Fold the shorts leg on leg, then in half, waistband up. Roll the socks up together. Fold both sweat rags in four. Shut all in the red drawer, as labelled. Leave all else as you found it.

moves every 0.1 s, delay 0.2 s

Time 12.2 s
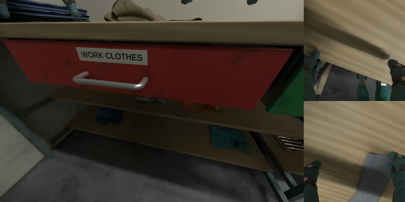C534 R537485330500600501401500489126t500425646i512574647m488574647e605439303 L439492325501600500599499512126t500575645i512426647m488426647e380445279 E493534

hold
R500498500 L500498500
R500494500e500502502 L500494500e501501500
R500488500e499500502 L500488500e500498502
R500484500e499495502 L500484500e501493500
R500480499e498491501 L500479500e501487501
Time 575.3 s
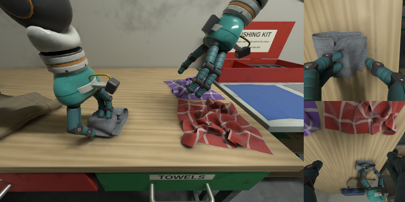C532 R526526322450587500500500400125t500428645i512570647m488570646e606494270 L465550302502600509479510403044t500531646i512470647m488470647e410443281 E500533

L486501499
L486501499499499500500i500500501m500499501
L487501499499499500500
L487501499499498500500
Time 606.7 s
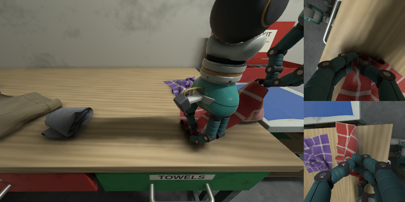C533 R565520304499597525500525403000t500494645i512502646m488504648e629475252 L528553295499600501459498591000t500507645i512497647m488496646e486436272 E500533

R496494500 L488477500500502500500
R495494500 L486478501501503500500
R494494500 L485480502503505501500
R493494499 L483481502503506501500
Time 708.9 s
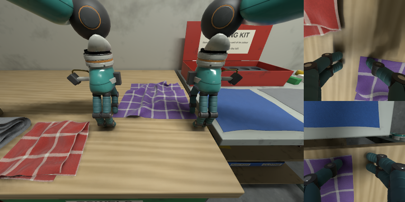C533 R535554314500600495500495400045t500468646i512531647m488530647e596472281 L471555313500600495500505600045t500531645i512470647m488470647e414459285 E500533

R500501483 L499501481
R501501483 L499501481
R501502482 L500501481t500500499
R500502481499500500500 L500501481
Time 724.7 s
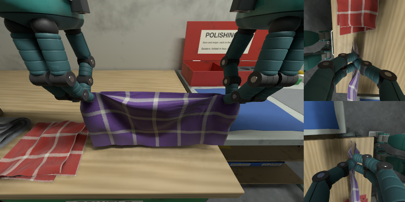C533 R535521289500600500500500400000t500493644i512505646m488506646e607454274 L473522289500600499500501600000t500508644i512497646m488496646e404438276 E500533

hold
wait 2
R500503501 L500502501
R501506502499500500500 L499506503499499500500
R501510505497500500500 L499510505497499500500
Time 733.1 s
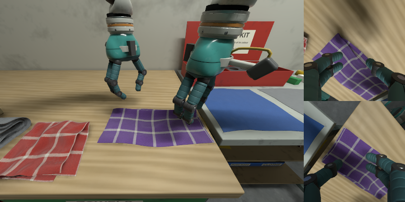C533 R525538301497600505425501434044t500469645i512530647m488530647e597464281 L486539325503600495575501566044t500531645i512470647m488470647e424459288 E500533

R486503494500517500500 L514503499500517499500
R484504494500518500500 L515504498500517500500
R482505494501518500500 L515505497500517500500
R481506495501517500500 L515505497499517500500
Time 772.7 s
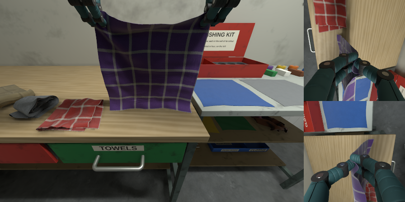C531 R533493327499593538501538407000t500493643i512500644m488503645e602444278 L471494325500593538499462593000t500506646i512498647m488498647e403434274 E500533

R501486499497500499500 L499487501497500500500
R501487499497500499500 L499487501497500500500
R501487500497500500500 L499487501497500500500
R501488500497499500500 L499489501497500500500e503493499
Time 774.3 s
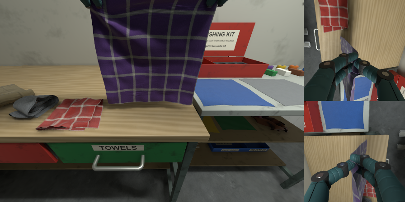C533 R535485325500595531501531405000t500493643i512500644m488503645e601440276 L472486325500595531499469595000t500506646i512498647m488498647e405430272 E500533

hold
hold
B505502500
B516507500
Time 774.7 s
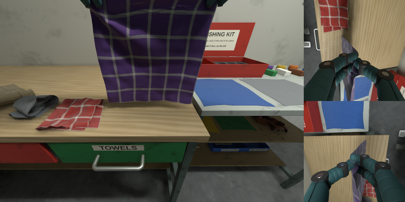C533 R535485325500595531501531405000t500493643i512500644m488503645e601440276 L472486325500595531499469595000t500506646i512498647m488498647e405430272 E500533

B530514499
B542519499
B547521499
B545521499
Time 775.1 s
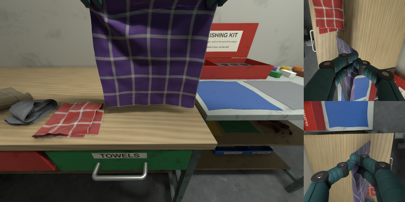C533 R533485325500595531499531405000t500493643i512500644m488503645e599441273 L470486326500595532501468595000t500506646i512498647m488498647e403431273 E500533

B537517499
B524511499
B509504500
hold
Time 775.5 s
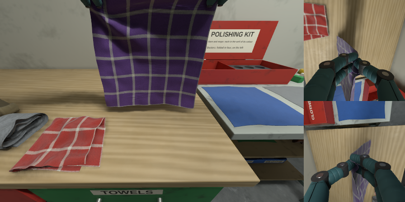C533 R535484325500595530500530405000t500493643i512500644m488503645e602439273 L472485325500595531500469595000t500506646i512498647m488498647e406429271 E500533

hold
hold
hold
hold
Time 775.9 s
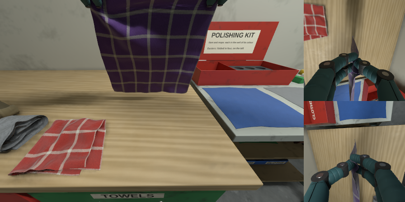C533 R537487322500595531500531405000t500493643i512500644m488503645e603443272 L474488322500595531500469595000t500506646i512498647m488498647e406433271 E500533

hold
hold
hold
hold
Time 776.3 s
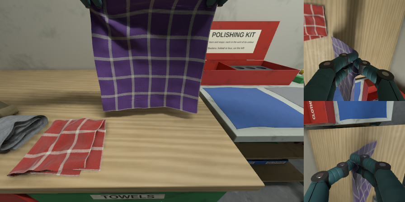C533 R533481327500595531501531405000t500493643i512500644m488503645e600437277 L470482327500595531500469595000t500506646i512498647m488498647e403427275 E500533

hold
hold
hold
hold
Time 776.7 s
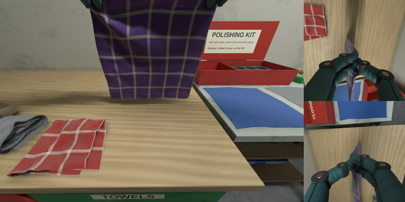C533 R533481327500595531501531405000t500493643i512500644m488503645e600437277 L470482327500595531500469595000t500506646i512498647m488498647e403427275 E500533

hold
hold
hold
hold
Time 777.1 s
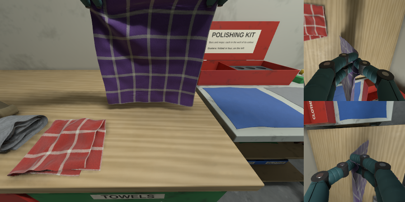C533 R533481327500595531501531405000t500493643i512500644m488503645e600437277 L470482327500595531500469595000t500506646i512498647m488498647e403427275 E500533

hold
R499500495500503500500 L500500502500503500500
R498500490500506500500 L500500504500506500500
R497499485499509500500 L499500506499509500500
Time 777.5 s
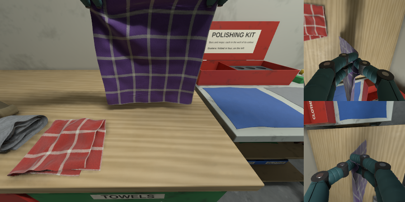C533 R533481327500595531500531405000t500493643i512500644m488503645e600437277 L470482327500595531500469595000t500506646i512498647m488498647e403427275 E500533

R496500481499512500500 L499500507499511500500
R495500480499513500500 L500500507499513501500
R494500480499513500500 L501500508499513501500t500478488
R494499480499513500500 L501500508499513500500
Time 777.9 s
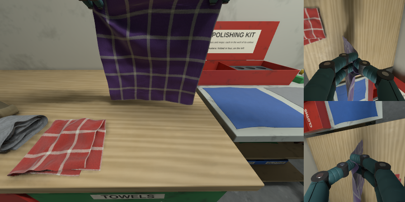C533 R532481320505595530486530406000t500493643i512500644m488502645e599435277 L470482330505595530514470594000t500505646i512499647m488498647e403428275 E500533

R493500481498513500500 L501500507499513500500
R493500483499513500500i500488494 L501499507499513500500i500517491
R492500483499513501500 L501500508499513500500
R492500483499513501500m500486493 L501500508499512500500
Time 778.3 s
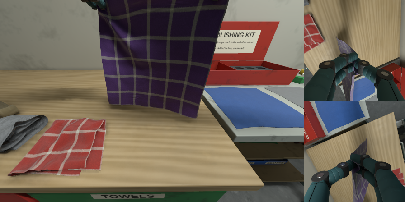C534 R528483306510596527469529409000t500494643i512500645m488502645e595435274 L469484327509596527532471590000t500504645i512499647m488498647e402432269 E500533

R491500483499513500500 L501500507500512501500
R490500484499512500500e487491502 L502500506500513501500t500480488
R489500484499512500500 L502500507499513501500
R488500484499513500500 L503500507499513501500
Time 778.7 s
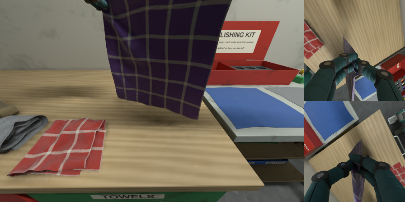C533 R525481304514596524450528418000t500494642i512500645m488502645e591431280 L471482336514596524549472582000t500504645i512499647m488498647e403432278 E500533

R487501484499513501500 L504501507500513500500
R486500485499513501500 L505500507500513500500
R486499485499513500500 L506500507500513501500
R485500486499513500500 L507500506499513501500
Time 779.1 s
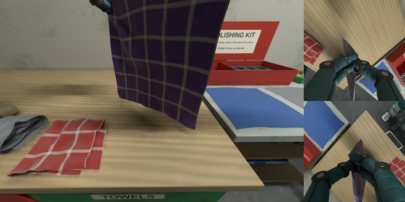C534 R519483291517597520436526428000t500494642i512500645m488502645e584430276 L471484333518596520564473572000t500504645i512499647m488498647e404436272 E500533

R484500487499513501500 L507500506499512501500
R484500488499513501500 L507500506500512501500
R485500489499513501500 L508500505500513500500
R485500491500513500500 L508500504499513500500
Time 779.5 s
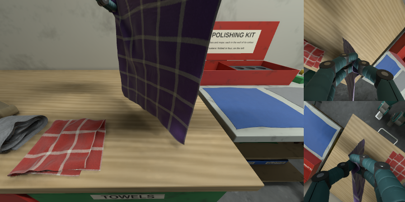C534 R512483285520597515423525442000t500494642i512499644m488502645e576428278 L474484336520597515577475559000t500504645i512499647m488498647e409438275 E500533

R485500492500513500500 L508500503499513501500
R485500492500513501500 L508500503500513501500
R485500493500513502500 L510501503500513501500
R484501494500513501500 L510501502500513501500
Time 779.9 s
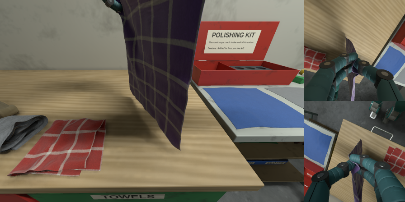C534 R506483281522597510413524458000t500494642i512499644m488502645e568426278 L478484337521597510587476542000t500504645i512499647m488499647e414440278 E500533

R484502494499512501500 L511502502500513501500
R484502494499512501500e484496499 L511502502500513501500
R484502495500513501500 L512502502500513501500
R484503496500513501500 L513502501500513501500
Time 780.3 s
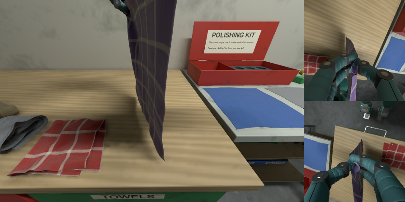C534 R499484278522597505406522475000t500494642i512499644m488502645e561426279 L482485338522597506594477524000t500504645i512498647m488499647e419441280 E500533

R484503497500512501500 L513502501500512501500
R487502498500510501500 L510502501500510501500
R491501498500507501500 L507501501500507500500
R496501499500504500500 L504501500
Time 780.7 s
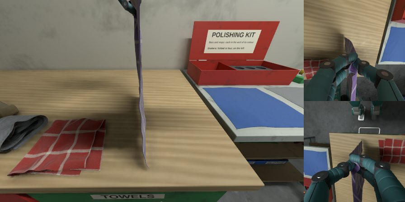C533 R493483282521598501402521495000t500494642i512499644m488502645e555423284 L490484345521598501598479505000t500504645i512498647m488499647e427440289 E500533

L501501500500501500500
R500500500
hold
hold
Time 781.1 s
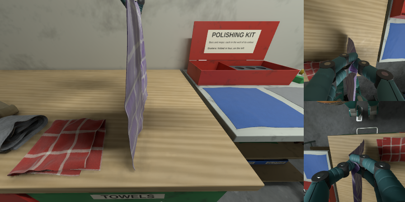C533 R491483282521598500402521500000t500494642i512499644m488502645e553423284 L491484345521598500598479500000t500504645i512498647m488499647e430440289 E500533

hold
hold
R500499499 L500499500
hold
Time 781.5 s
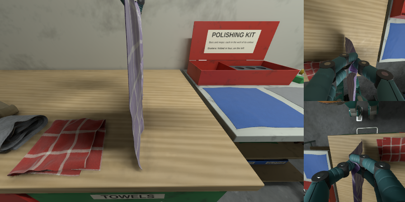C533 R491483282521598500402521499000t500494643i512499644m488502645e553423284 L491484345521598500598479500000t500504645i512498647m488499647e430440289 E500533

hold
hold
hold
hold
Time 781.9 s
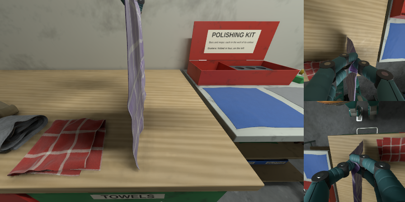C533 R491483282521598500402521499000t500494643i512499644m488502645e553423283 L491484345521598500598479501000t500504645i512498647m488499647e430440289 E500533

hold
hold
hold
hold
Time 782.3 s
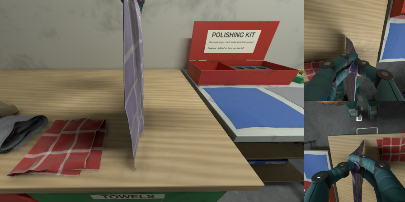C533 R491483282521598500402521499000t500494643i512499644m488502645e553423283 L491484345521598500598479501000t500504645i512498647m488499647e430440289 E500533

hold
hold
hold
hold
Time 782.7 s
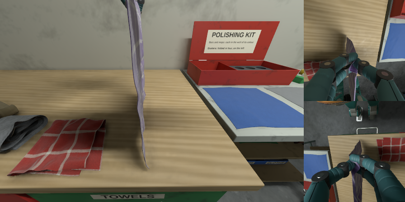C533 R491483282521598500402521499000t500494643i512499644m488502645e553423283 L491484345521598500598479501000t500504645i512498647m488499647e430440289 E500533

hold
hold
hold
hold
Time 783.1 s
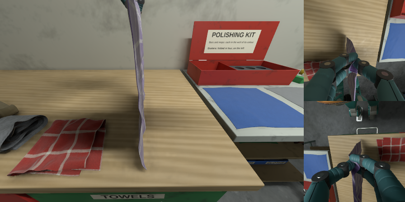C533 R491483282521598500402521499000t500494643i512499644m488502645e553423283 L491484345521598500598479501000t500504645i512498647m488499647e430440289 E500533

hold
hold
hold
hold
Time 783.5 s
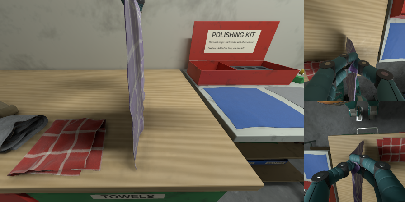C533 R491483282521598500402521499000t500494643i512499645m488502645e553423283 L491484345521598500598479501000t500504645i512498647m488499647e430440289 E500533

hold
hold
hold
hold
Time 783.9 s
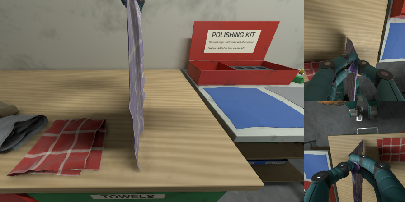C533 R491483282521598500402521499000t500494643i512499644m488503645e553423283 L491484345521598500598479501000t500504645i512498647m488499647e430440289 E500533

hold
hold
hold
hold
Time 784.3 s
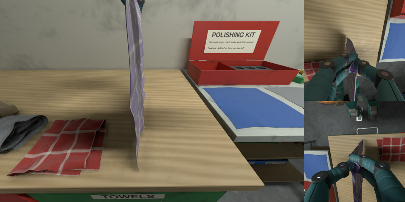C533 R491483282521598500402521499000t500494643i512499644m488503646e553423283 L491484345521598500598479501000t500504645i512498647m488499647e430440289 E500533

hold
hold
hold
hold
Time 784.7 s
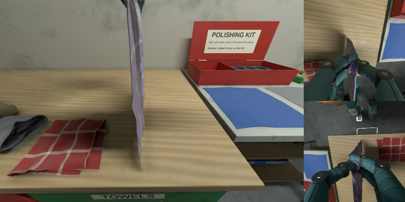C533 R491483282521598500402521499000t500494643i512499644m488503646e553423283 L491484345521598500598479501000t500504645i512498647m488499647e430440289 E500533

hold
hold
hold
hold
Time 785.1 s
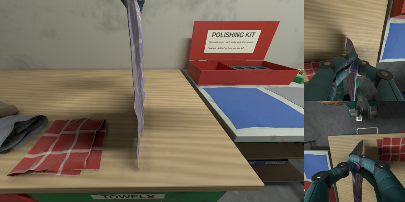C533 R491483282521598500402521499000t500494643i512499644m488503646e553423283 L491484345521598500598479501000t500504645i512498647m488499647e430440289 E500533

hold
hold
hold
hold
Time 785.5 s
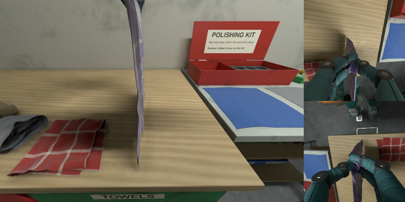C533 R491483282521598500402521499000t500494643i512499644m488503646e553423283 L491484345521598500598479501000t500504645i512498647m488499647e430440289 E500533

hold
hold
hold
hold
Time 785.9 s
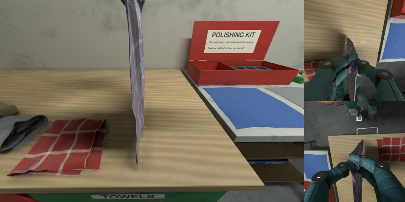C533 R491483282521598500402521499000t500494643i512499644m488503646e553423283 L491484345521598500598479501000t500504645i512498647m488499647e430440289 E500533

hold
hold
hold
hold
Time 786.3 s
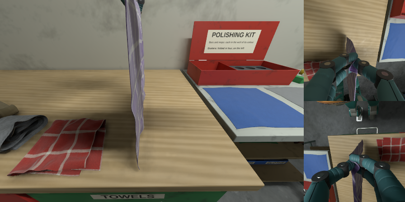C533 R491483282521598500402521499000t500494643i512499644m488503646e553423283 L491484345521598500598479501000t500504645i512498647m488499647e430440289 E500533

hold
hold
hold
hold
hold
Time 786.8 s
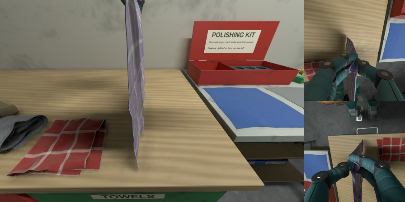C533 R491483282521598500402521499000t500494643i512499644m488503646e553423283 L491484345521598500598479501000t500504645i512498647m488499647e430440289 E500533

hold
hold
hold
hold
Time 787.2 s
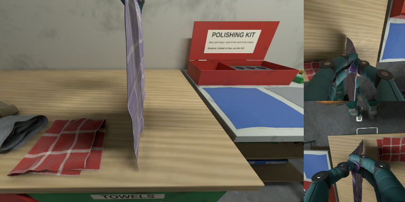C533 R491483282521598500402521499000t500494643i512499644m488503646e553423283 L491484345521598500598479501000t500504645i512498647m488499647e430440289 E500533

hold
hold
hold
hold
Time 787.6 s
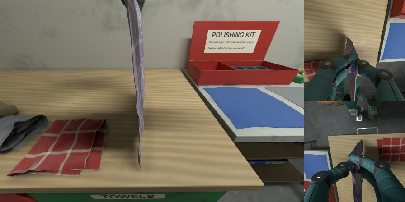C533 R491483282521598500402521499000t500494643i512499644m488503646e553423283 L491484345521598500598479501000t500504645i512498647m488499647e430440289 E500533

hold
hold
hold
hold
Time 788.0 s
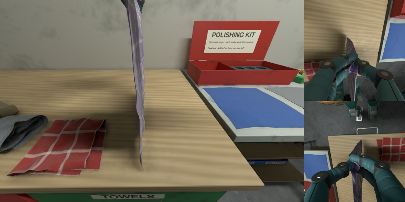C533 R491483282521598500402521499000t500494643i512499644m488503646e553423283 L491484345521598500598479501000t500504645i512498647m488499647e430440289 E500533

hold
hold
hold
hold
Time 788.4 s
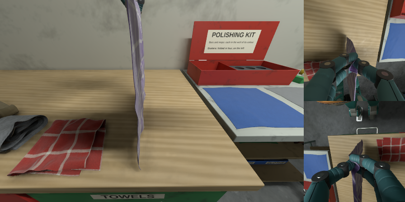C533 R491483282521598500402521499000t500494643i512499644m488503646e553423283 L491484345521598500598479501000t500504645i512498647m488499647e430440289 E500533

hold
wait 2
R501503500 L502503500
R503507501 L504507499
R506510501 L506510499
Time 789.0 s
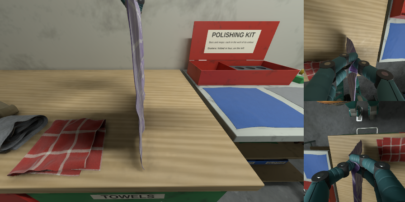C533 R491483282521598500402521499000t500494643i512499644m488503646e553423283 L491484345521598500598479501000t500504645i512498647m488499647e430440289 E500533

R508511501 L508511500
R510510500 L511510500
R512508500 L513509500
R514507500 L514507500500500499500
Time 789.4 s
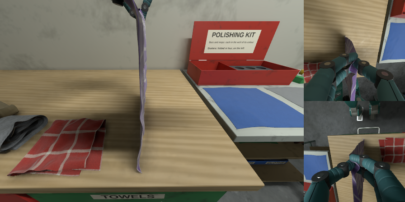C533 R494487282521598500402521499000t500494643i512499644m488503646e555425284 L494488344521598500598479501000t500504645i512498647m488499647e431442290 E500533

R515507500500500499500 L514507500
R515508500 L514507500
R514508500500500499500e511500499 L514508500
R513508500500500499500 L513509500500500499500
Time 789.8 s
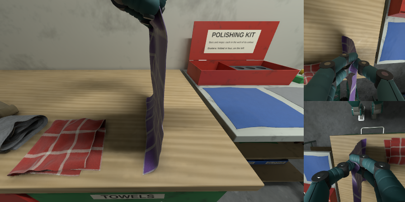C533 R501491282522598500402522499000t500494643i512499644m488503646e562427285 L501492344522598500598478501000t500504645i512498647m488499647e436444291 E500533

R512508500500500499500 L513509500
R512510500500500499500 L512510500500500499500
R512510500500500499500 L512510500
R512510500500500499500 L511510501500500499500
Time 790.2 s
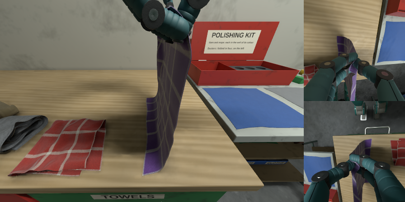C534 R505497276523597500403523498000t500494643i512499644m488503646e564429280 L504498339523597500597477502000t500504645i512498647m488499647e439448285 E500533

R511511500500500499500 L512511500
R511511500500500499500 L511511500500500499500
R511511500500500499500 L511511500
R511511500500500499500 L511511500500500499500
